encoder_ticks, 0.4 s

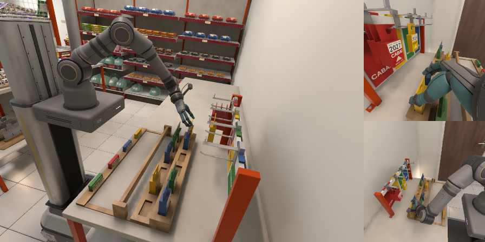R joints -13 44 18 100 93 -63 13, 571 92 921, 70 0 -71, 0 -100 0, 61, tips 13 2 105, 17 76 106, 3 76 105. Torso joints 574. Base. Camera 650 -632 1313, -15 86 -48, 97 23 11
1901,2543,2257,3182,3111,1327,2193,61,13,2,105,17,76,106,3,76,105,574,0,0,2048

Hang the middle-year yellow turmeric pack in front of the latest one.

1883,2622,2237,3156,3072,1335,2253,51,13,9,105,17,69,106,3,68,105,574,0,0,2048
